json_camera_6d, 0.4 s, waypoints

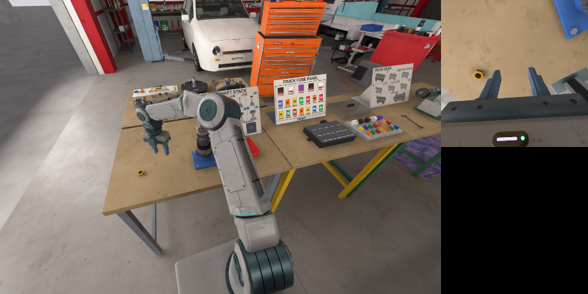R -288 22 819, 0 72 69, 97 16 -16, 48. Camera 723, 0 -72 -69
{"arm": {"position": [-0.288, 0.022, 0.819], "rotation": [0.223, -0.671, 0.707, 0.975, 0.156, -0.160], "gripper": 0.048}}

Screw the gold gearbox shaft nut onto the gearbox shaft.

{"arm": {"position": [-0.423, 0.111, 0.861], "rotation": [0.075, -0.688, 0.722, 0.997, 0.056, -0.050], "gripper": 0.049}}
